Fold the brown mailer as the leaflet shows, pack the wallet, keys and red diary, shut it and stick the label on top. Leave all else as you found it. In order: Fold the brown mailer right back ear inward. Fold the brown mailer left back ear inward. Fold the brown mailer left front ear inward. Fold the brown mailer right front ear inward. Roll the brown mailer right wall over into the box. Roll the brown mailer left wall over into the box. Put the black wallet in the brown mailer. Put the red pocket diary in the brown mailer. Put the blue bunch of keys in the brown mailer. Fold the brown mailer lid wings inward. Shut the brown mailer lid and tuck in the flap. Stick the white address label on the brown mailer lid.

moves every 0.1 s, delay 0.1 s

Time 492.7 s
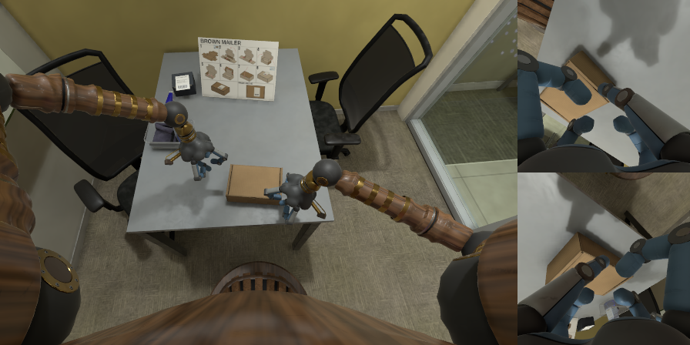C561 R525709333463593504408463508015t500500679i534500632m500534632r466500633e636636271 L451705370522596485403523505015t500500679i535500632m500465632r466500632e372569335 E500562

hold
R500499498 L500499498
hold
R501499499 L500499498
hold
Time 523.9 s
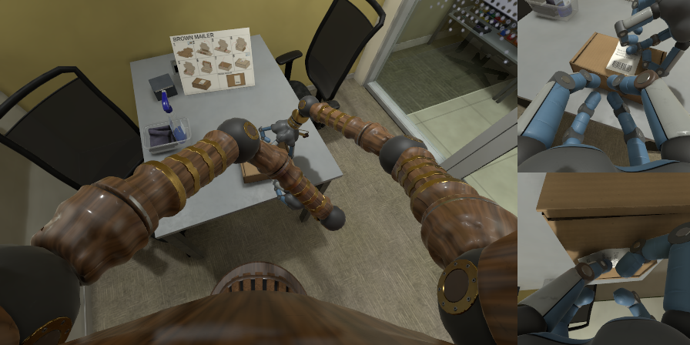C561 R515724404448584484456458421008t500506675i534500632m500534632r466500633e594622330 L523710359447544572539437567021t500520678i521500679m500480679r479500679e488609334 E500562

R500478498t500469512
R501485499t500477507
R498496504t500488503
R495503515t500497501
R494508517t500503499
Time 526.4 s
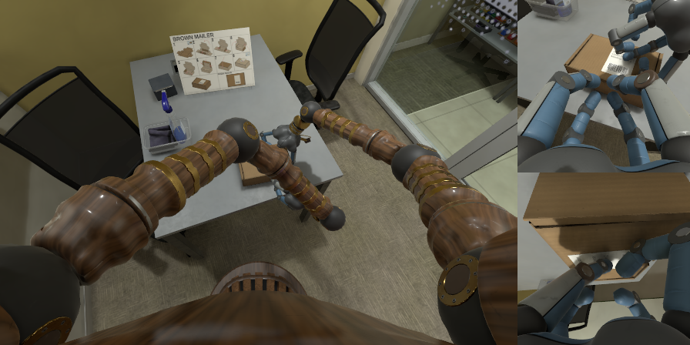C561 R516725397448584485455459421007t500508674i534500632m500534632r466500633e602624324 L523710358447544572539437567021t500520678i521500679m500480679r479500679e489609333 E500562

R499483497t500490506
R499478498t500489506
R500484499t500497502
R500496492t500501499
R503503482t500503498
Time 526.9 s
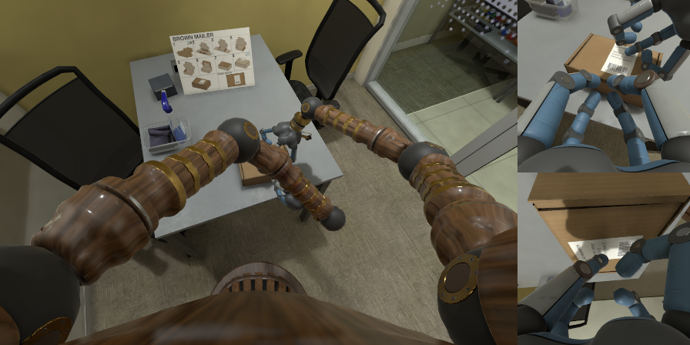C561 R516718396449585485455459421018t500497681i534500632m500534632r466500633e605622324 L523710358447544572539437567021t500520678i521500679m500480679r479500679e488609333 E500562

R503507480
R501510489
R500513497
R499513500
R499510499
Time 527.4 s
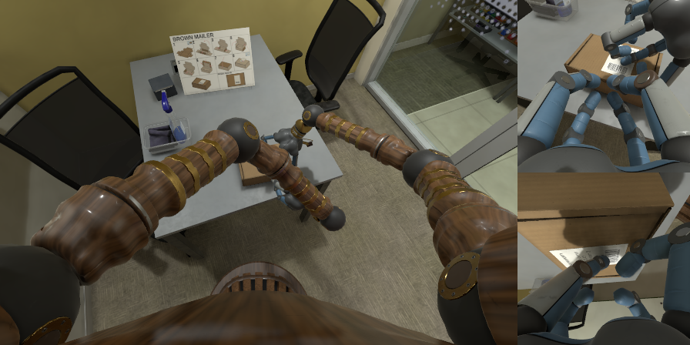C561 R517723390449585485455459421015t500500678i534500632m500534632r466500633e608625320 L523710358447544572539437567021t500520678i521500679m500480679r479500679e488609333 E500562

R499507497t500497502
R498497497t500495503
R498482497t500493504
R499477498t500493504
R500485499t500497502
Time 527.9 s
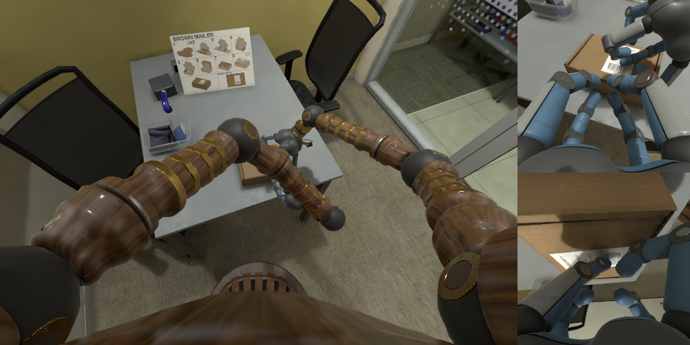C561 R517722390449585485455459421013t500502677i534500632m500534632r466500633e608624320 L523710358447544572539437567021t500520678i521500679m500480679r479500679e488609333 E500562

R500496493t500499501
R501503485t500501500e504508490
R502508484
R501510490
R500512497
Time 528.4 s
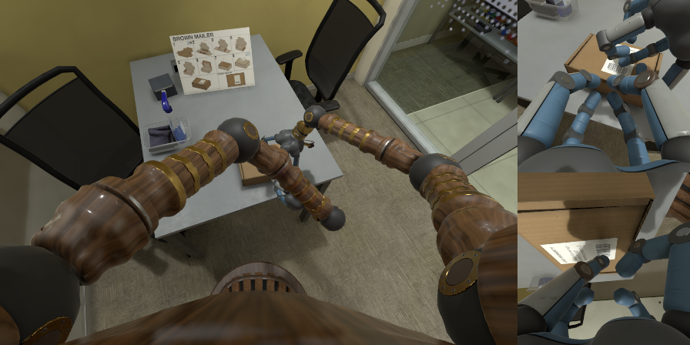C561 R518720386449585485455459421015t500500679i534500632m500534632r466500633e612625316 L523710358447544572539437567021t500520678i521500679m500480679r479500679e488609333 E500562

R499514499
R499511499
R499507498
hold
hold
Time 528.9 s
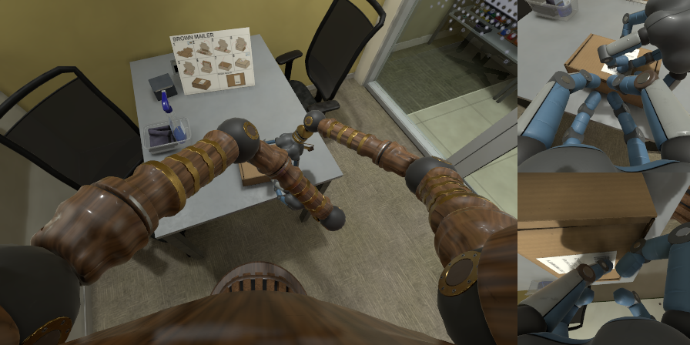C561 R518725386448584485455459421007t500508674i534500632m500534632r466500633e610627316 L523710358447544572539437567021t500520678i521500679m500480679r479500679e488609333 E500562

R498490497t500491505 L489493495t500503500i503500499m500497500r497500500
R498479497t500490506 L479488491t500509500i508500499m500491500r492500500e490489512
R499481499t500493504 L475485490t500514500i513500500m500486500r487500500e492482514
R499491497t500499500 L476485490e492485512
R497499492t500502499 L476486490e488488511
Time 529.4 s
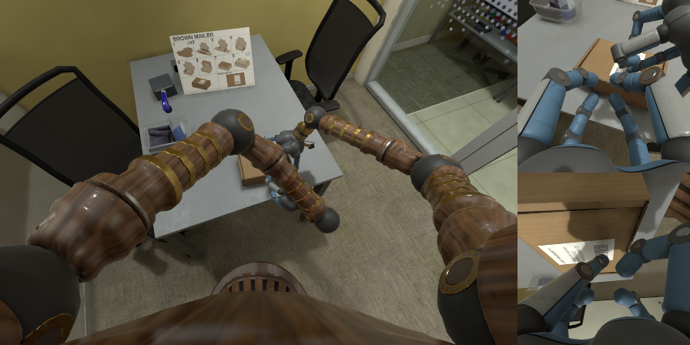C561 R518719385449585485455459421017t500498680i534500632m500534632r466500633e613625316 L516706356447544573539436567037t500529678i528500678m500472678r472500679e485604337 E500562

R496503488500499500500 L476487490e491486510
R496507490 L476486490e496482510
R498511495t500501499 L476486490e495484509
R499514498 L476486490e495483509
R499513499 L476486491e498481508
